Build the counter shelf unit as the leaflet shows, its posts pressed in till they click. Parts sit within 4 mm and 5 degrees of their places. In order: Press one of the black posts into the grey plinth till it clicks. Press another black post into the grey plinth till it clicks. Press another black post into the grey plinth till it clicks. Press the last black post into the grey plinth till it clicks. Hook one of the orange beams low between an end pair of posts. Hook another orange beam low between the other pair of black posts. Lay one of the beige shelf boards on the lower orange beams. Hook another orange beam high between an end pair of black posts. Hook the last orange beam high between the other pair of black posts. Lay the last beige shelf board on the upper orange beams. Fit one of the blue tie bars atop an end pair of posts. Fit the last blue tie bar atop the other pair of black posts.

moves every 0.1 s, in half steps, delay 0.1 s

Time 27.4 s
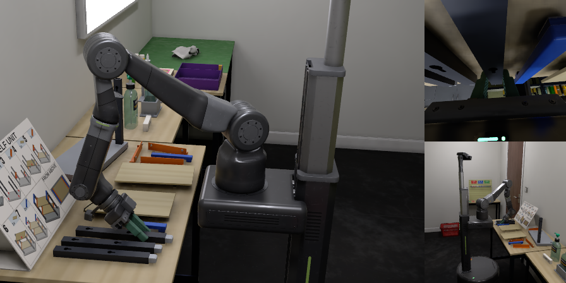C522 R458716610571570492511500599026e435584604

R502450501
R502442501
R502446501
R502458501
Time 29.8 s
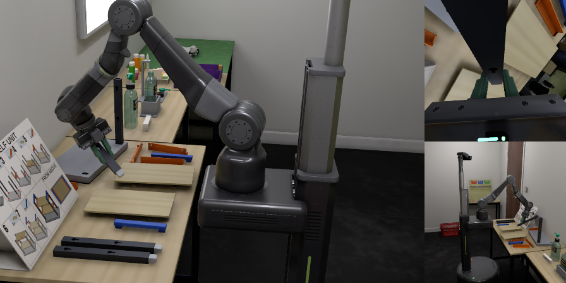C522 R417692690541590515574458553026e444567651

R447490624531522519500
R449490622531522519500
R450490623531522519500
R452490625531522522500
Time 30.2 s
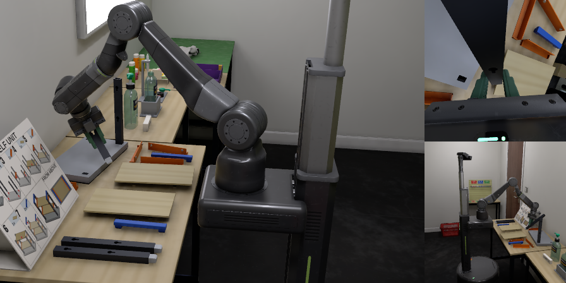C522 R407690713533590527585459533026e443573662

R452490625531522522500
R453488626531522522500
R455488627533522523500
R455490627534522524500
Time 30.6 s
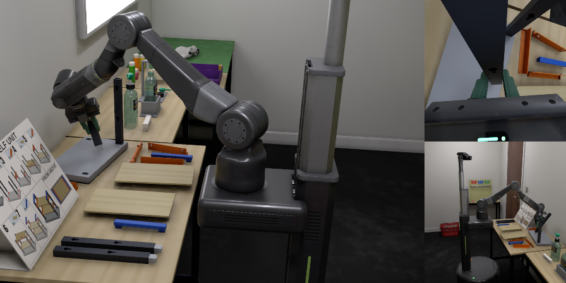C522 R395688744525587543595469507026e440582673

R457492624536522525500
R461498619536522525500
R467506601533520523500
R474516579528518519500
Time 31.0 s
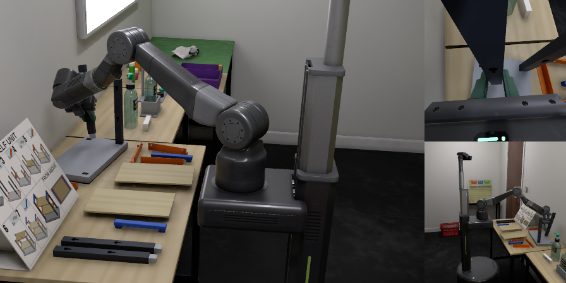C522 R387687770520578559598487484026e438596683

R482516552521514516500
R488514531516510512500
R493506512
R499502502
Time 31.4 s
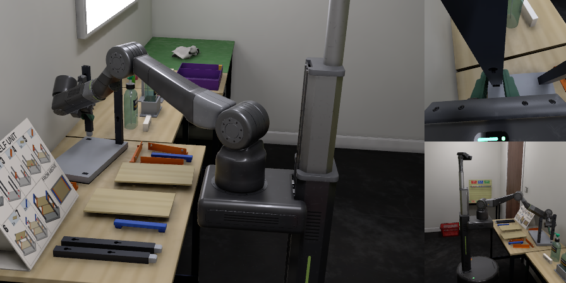C522 R383691781518572567597499474026e436608689

hold
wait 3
R501496496
R502496494
hold
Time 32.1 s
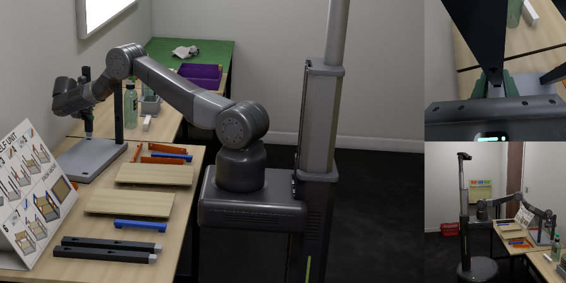C522 R383691781518571568597500474026e436609689

hold
hold
R499504494
R499514494500502500500
R499520494
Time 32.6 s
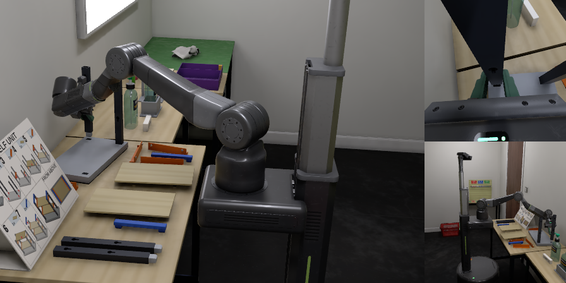C522 R383692780518571568597500474026e436609688

R500522497
R502522497
R501522498
R503522500
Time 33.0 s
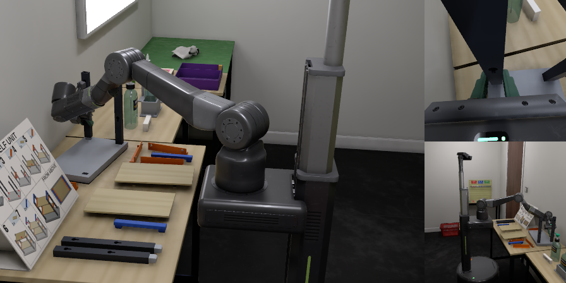C522 R383697780519571568596500473026e435613689

R503520502497500500500
R505524504495500504500
R504532505493500502500
R504534505
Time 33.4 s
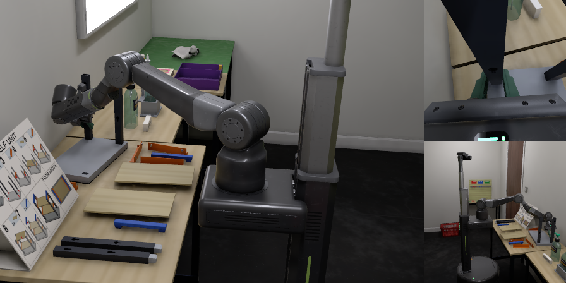C522 R383699780518572567596500473026e434616689

R505534504496500502500
hold
hold
R502514501499500502500
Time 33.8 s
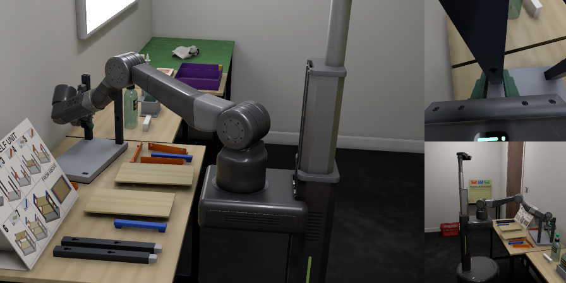C522 R383699780519572567596500473026e434617689

R501498498503500500500
R501494498
R501490498
hold
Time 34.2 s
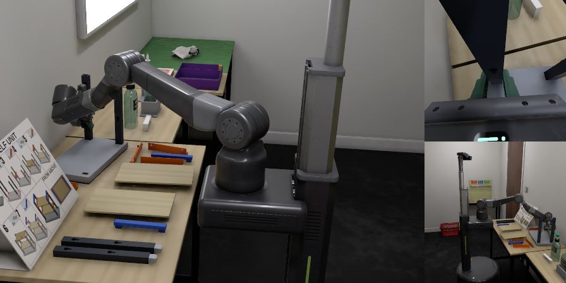C522 R383699780519572567596500473026e434615689

hold
R501490498503500500517
hold
hold
hold
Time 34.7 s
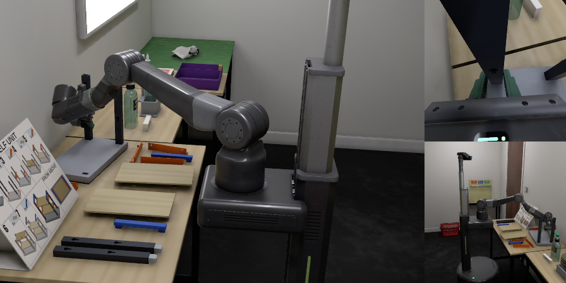C522 R383698780519571567596500473040e434614689

R501494488
R496476472
R493462454498498499490
R493460444495496496500
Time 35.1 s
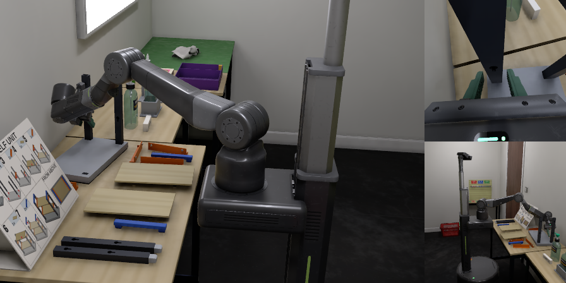C522 R382696778519571568596500473043e434611687

R499468426487490490500
R509476401478484483500
R520482379470480477500
R527492370467478474500
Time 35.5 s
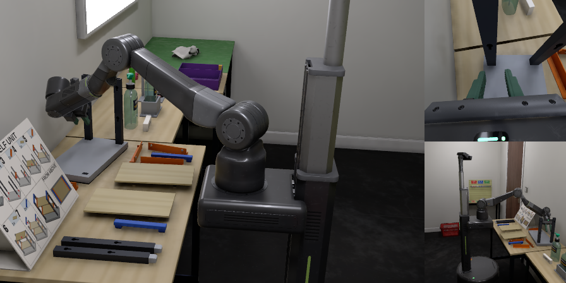C522 R382689762519575563598491481033e434598679

R533502366468478476500
R537506367468480476500
R540508367468480476500
R541508368469478478500
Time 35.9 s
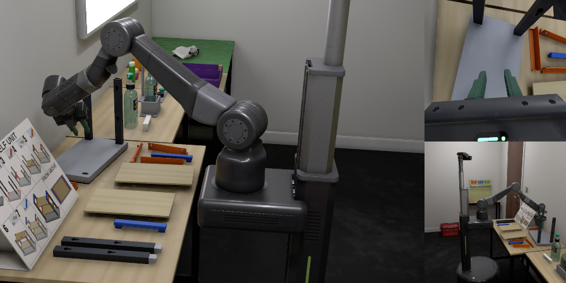C522 R388689734525584548596471501033e436585667

R543508369470478480500
R543506369470480480500
R546508369470480480500
R547508370470478480500
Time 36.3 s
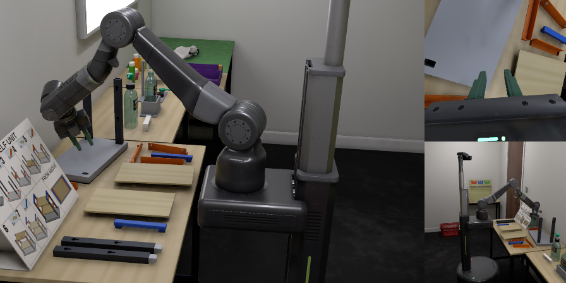C522 R395691710530588536589461521033e438576655

R549508371470478480500
R549510371472478481500
R548508373471478482500
R549506371471478482500
